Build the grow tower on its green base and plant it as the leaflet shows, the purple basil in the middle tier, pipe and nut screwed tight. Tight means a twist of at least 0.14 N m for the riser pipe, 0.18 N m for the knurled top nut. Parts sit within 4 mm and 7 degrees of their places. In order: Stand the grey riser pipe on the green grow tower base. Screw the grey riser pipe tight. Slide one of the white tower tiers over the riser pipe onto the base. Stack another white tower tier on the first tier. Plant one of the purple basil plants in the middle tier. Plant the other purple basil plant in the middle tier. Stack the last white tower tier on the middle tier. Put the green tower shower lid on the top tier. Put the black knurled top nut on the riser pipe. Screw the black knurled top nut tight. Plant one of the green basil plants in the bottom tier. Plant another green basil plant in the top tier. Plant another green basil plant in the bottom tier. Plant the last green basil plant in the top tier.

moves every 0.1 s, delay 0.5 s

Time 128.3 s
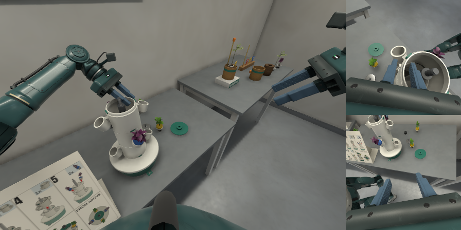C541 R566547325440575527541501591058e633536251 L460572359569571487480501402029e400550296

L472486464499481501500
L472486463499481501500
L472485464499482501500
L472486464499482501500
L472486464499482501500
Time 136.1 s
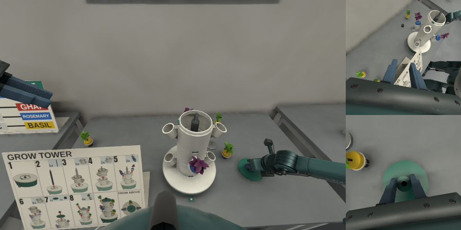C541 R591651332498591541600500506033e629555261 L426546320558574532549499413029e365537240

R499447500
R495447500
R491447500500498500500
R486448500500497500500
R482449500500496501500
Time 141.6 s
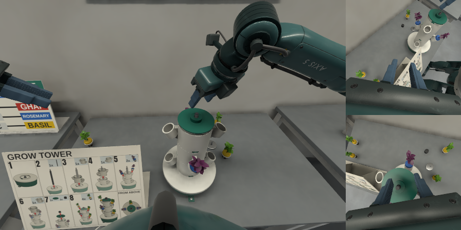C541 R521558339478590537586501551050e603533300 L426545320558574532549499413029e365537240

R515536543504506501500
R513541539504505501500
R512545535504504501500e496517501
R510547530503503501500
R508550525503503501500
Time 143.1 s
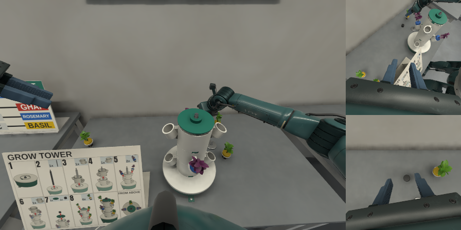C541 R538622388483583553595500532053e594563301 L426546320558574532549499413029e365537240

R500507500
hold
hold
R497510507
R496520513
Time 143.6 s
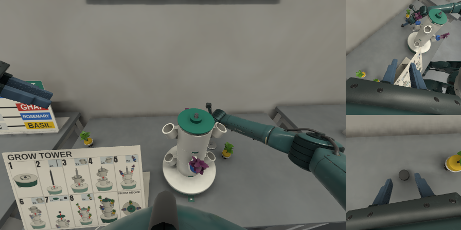C541 R538644387482583553595501532053e588572300 L426546320558574532549499413029e365537240

R495522514
R496517512
R497510507501501499500
hold
R501500501
R501499500500500500460
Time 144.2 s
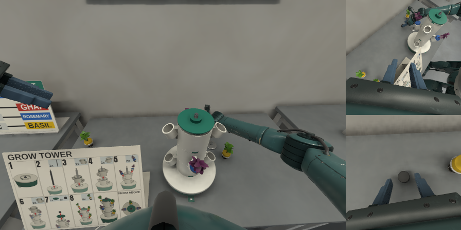C541 R537649391482583553595501532053e580575302 L426546320558574532549499413029e365537240

R500499500500500500460
R500500500500500500460
R500500501500500500460
R500500500500500500465
hold
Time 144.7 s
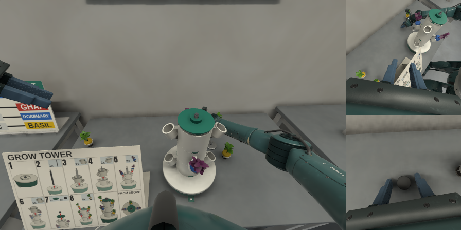C541 R536653393483583554595500531053e576576303 L426546320558574532549499413029e365537240

hold
hold
R500485500
R500469500
R500454501
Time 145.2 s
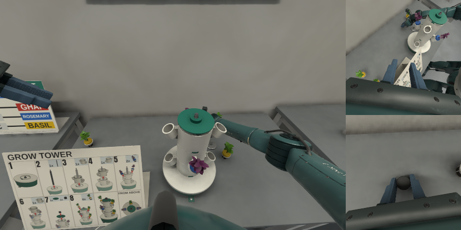C541 R535653393483583554595500531031e576576303 L426546320558574532549499413029e365537240

R500448500
R500443499
R499443497499499501500
R497443493
R496445487500498500500
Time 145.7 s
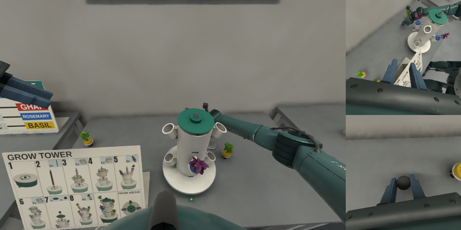C541 R536642393483583554595500531031e582571303 L426546320558574532549499413029e365537240

R494448480500498500500
R492451474499497500500e518477496
R490453470499496500500
R489454467499496500500
R488457465499496500500
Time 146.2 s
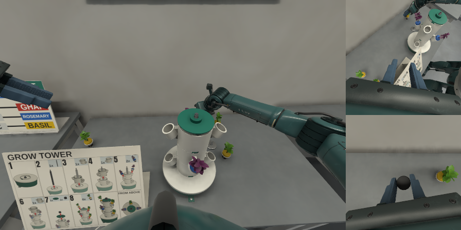C541 R535612390482582554595500532031e593559303 L426546320558574532549499413029e365537240

R488457463500496500500
R487459461500495500500
R487461460499495500500
R486463458499495500500
R486465457499495500500
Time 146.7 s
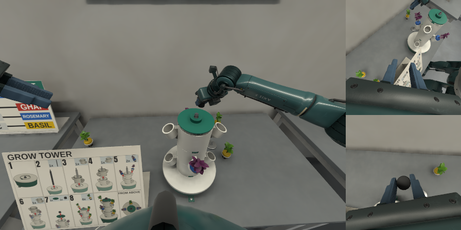C541 R530587375479583552593500538031e602548300 L426546320558574532549499413029e365537240

R485468454499495500500e503482499
R485470452499494500500e501481499
R484474451499494501500e499483500
R484481453499494500500
R488498465499496500500
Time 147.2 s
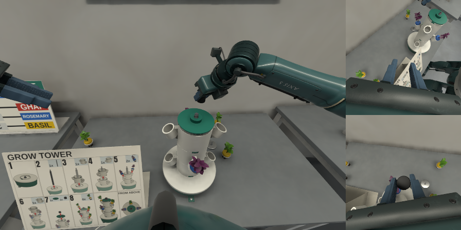C541 R524567354475582551589499545031e606540298 L426546320558574532549499413029e365537240

R492512478499497500500
R496513489
hold
hold
hold
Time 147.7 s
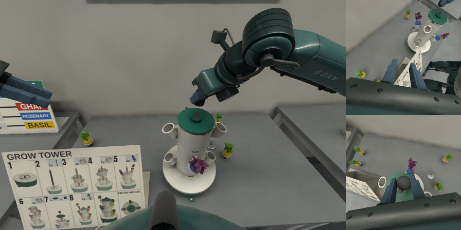C541 R517556331470582548585499553031e605533298 L426545320558574532549499413029e365537241

R501502501500500501500
R501504502
R501508501501500501500
R500510500
R500511500
R500511500
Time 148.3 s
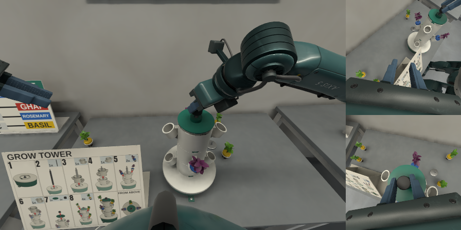C541 R516559328470583547584500555031e606535298 L426545320558574532549499413029e365537240

hold
hold
R500508500
R500504500
R500501500
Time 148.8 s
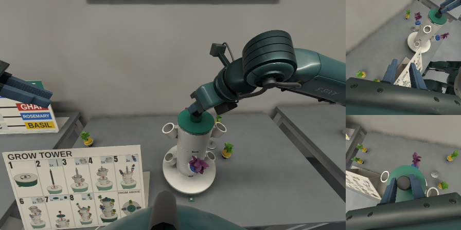C541 R516560329468581550584500554031e607536298 L426545320558574533549499413029e365537241

R500498499
hold
hold
hold
R499501500
R499502500
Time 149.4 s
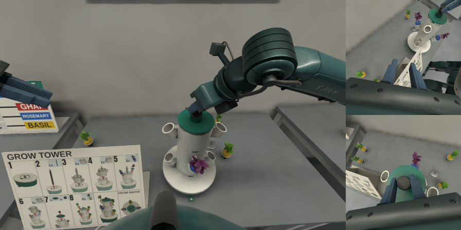C541 R516560328469582548584500554031e606535298 L426545320558574532549499413029e365537240

R500504500
R500505500
R500506500
R500506500
hold
hold
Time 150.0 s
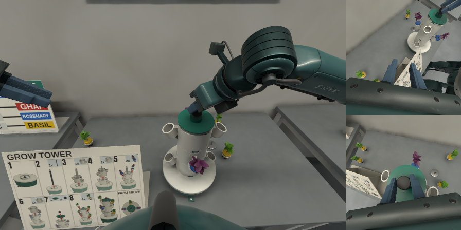C541 R516560328469582548584500554031e606536298 L426545320558574532549499413029e365537240

hold
R500502501499500501515
hold
hold
hold
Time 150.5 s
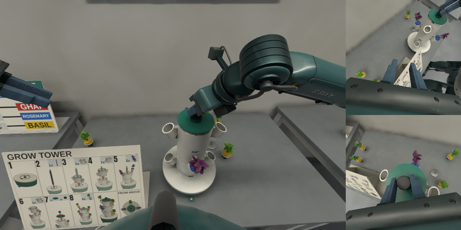C541 R516562328469582548584500554031e606537298 L426545320558574532549499413029e365537240

R500500500498500498500
R499501501494500496500
R499501502490500493500
R499502501486500491500
R499502500484500489500
R501502498483500489500
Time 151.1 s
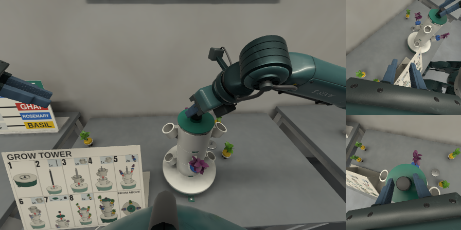C541 R516562328468582547584501554046e606537298 L426545320558574532549499413029e365537240

R502501496483500489500
R503501496484500489500e482487509
R502501496485500490500e483483507
R502500497487500492500e487482504
R502500498492488494500e492483501
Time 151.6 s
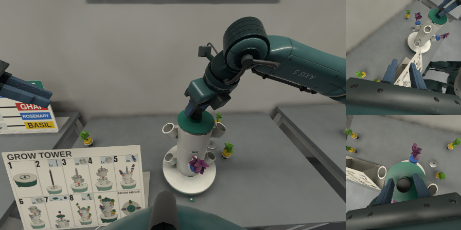C541 R516563329482594527584500555046e597533304 L426545320558574532549499413029e365537240

R501500499497467497500
R500500500500451499500
R500500500500446500500e500500500
R500500500501445500500e501492498
R500500500501445500500
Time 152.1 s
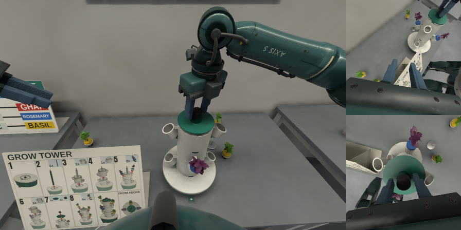C541 R517564327499600501583500556046e589525307 L426546320558574532549499413029e365537240

R500500500500445500500
R500501500500444500500
R500500500500444500500e501497499
R500500500500445500500e501492498
R500499500501445500500
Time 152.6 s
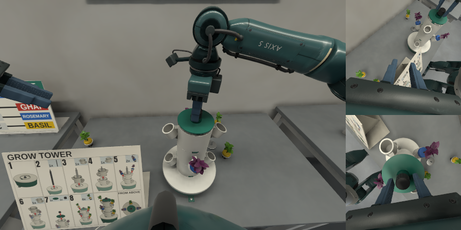C541 R517564326500600500510500600046e589524307 L426546320558574532549499413029e365537240

R500500500500445500500
R500500500500445500500
R500500500500445500500e501497499
R500500500501445500500e501492498
R500500500501446500500
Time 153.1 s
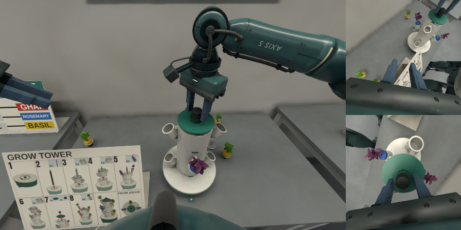C541 R517564326501600499421501562046e589524307 L426546320558574532549499413029e365537240

R500500500500445500500
R500501500500445500500
R500500500500456500500e499503501
R500500500500478500500
R500499500500494500500
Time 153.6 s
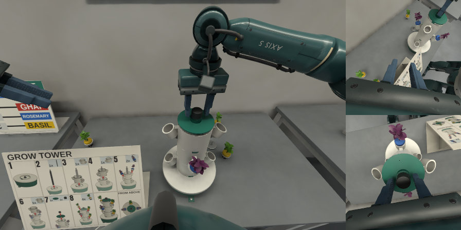C541 R517564326500600500405500468046e589524307 L426546320558574532549499413029e365537240

hold
R500500500500500500480
hold
hold
hold
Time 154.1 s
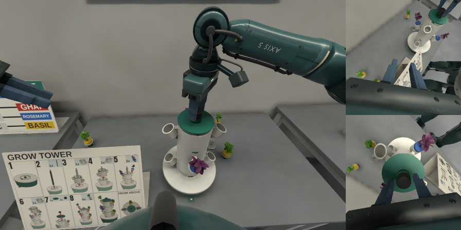C541 R517564326500600499448499415046e588526308 L426546320558574532549499413029e365537240

hold
hold
hold
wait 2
R501501501500500500494
hold
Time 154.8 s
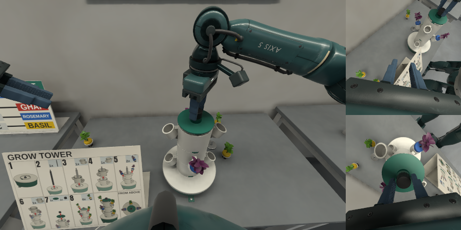C541 R517564326500600499448499415031e588526308 L426546320558574532549499413029e365537240

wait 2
R500502501500504500500
R500502501500523500500
R501502501500544500500
R501502501500555500500
R500502500499557500500e501492498
R500502500499557500500
R500502500499557500500
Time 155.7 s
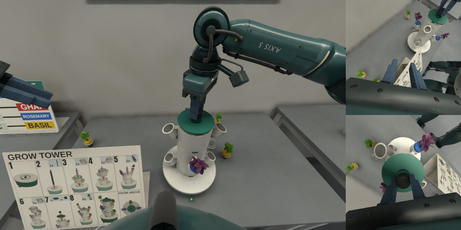C541 R517564326500600499444499417030e588526308 L426546320558574532549499413029e365537240

R500502500499557500500
R500502500499557500500
R500502500499557501500e501492497
R499502500499557501500
R499502501499557500500
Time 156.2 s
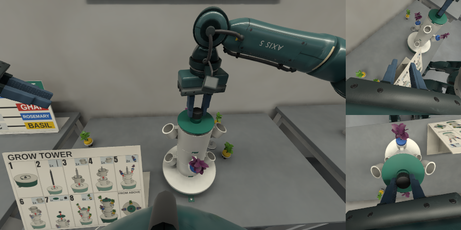C541 R517564327500600500400500500030e589523307 L426546320558574532549499413029e365537240

R499502501499557500500
R499502501500558501500
R499502501500557501500e500490497
R499501501499557501500
R499501501499557501500
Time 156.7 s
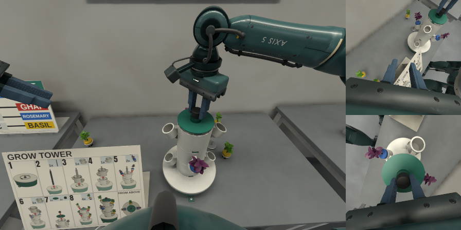C541 R517564326501600499447501585030e589518306 L426546320558574532549499413029e365537240

R499501502499557500500
R499501502499557500500
R499501502500557501500e499489496
R499501502500557501500
R499501502500558501500
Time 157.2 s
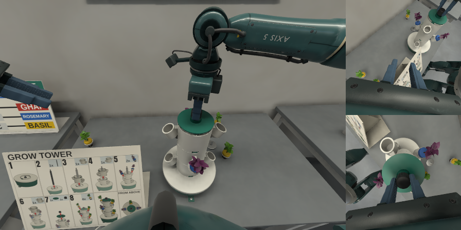C541 R518564326500600499545500589030e589514304 L426546320558574532549499413029e365537240

R500501503499558501500
R500501503499557501500e499489495
R500501503500557501500
R500501503500557500500
R500501503500558500500
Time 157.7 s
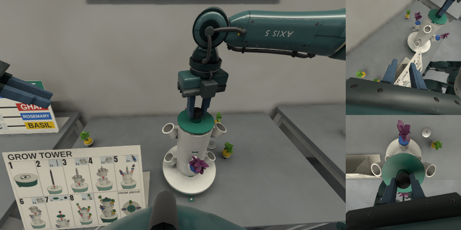C541 R517564326501600499600499508030e589509303 L426546320558574532549499413029e365537240

R500501502500557500500
R501501502500554500500
R501501502500535501500
hold
hold
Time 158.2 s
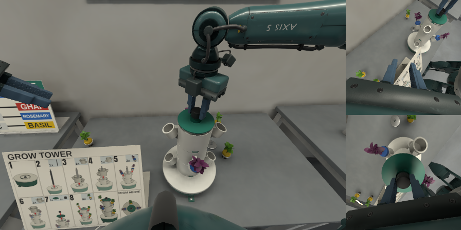C541 R517564326501600499559499419030e588503300 L426545320558574532549499413029e365537241

R501501502500501500500
hold
hold
R501501502500500500513
hold
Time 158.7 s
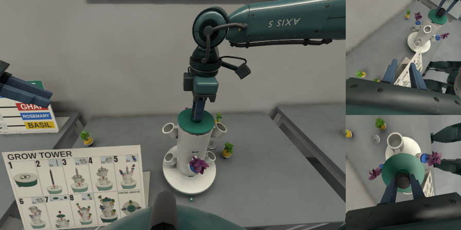C541 R517564326500600499502499400030e588501299 L426545320558574532549499413029e365537241

hold
hold
R499500499500496500500
R499500500500477500500e500501501
R500500500501455500500
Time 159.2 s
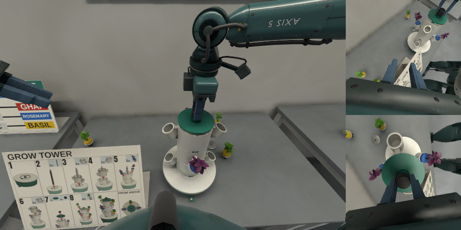C541 R517564326500600499501499400039e587501299 L426546320558574532549499413029e365537240

R500500500501444500500
R500500499501442500500
R500500500501442500500
R500500500501442500500
R500501500500443499500
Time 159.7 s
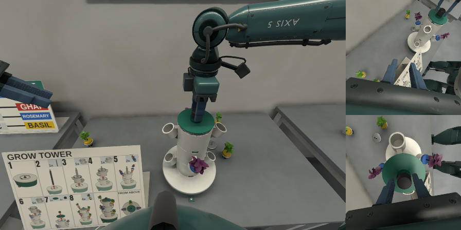C541 R517564327500600499523499403043e588502299 L426546320558574532549499413029e365537240

R500501500500442499500e500508504
R500500500501442500500
R500499500501442501500
R501501500501442500500
R500501500501442500500
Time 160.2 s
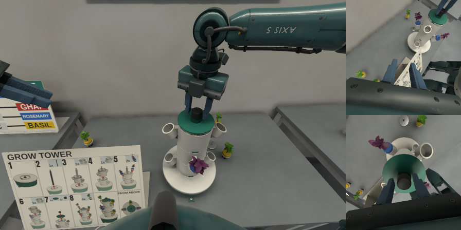C541 R517564326500600499596500471043e589509302 L426546320558574532549499413029e365537240

R500500500500443500500e499508503
R500500500500442500500
R500500500501442500500
R500500500501441500500
R500500500501442500500e499506502
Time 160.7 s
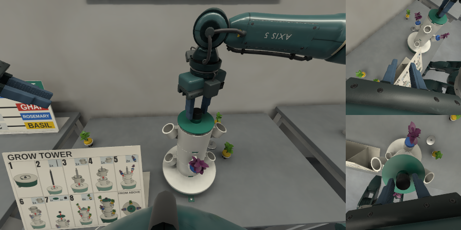C541 R517565326500600500573500568043e590514304 L426546320558574532549499413029e365537240

R500500499500442500500
R500500499500442500500
R500500500501442500500
R500501501501442500500
R500500500501443500500e498505502
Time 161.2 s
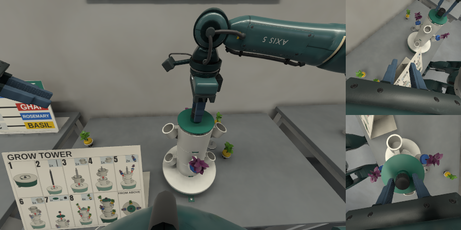C541 R517564327500600499477501597043e590519306 L426546320558574532549499413029e365537240

R500500500500443499500
R500500500501446499500
R499501500500465500500
R500500500500487500500
R500500500500498500500
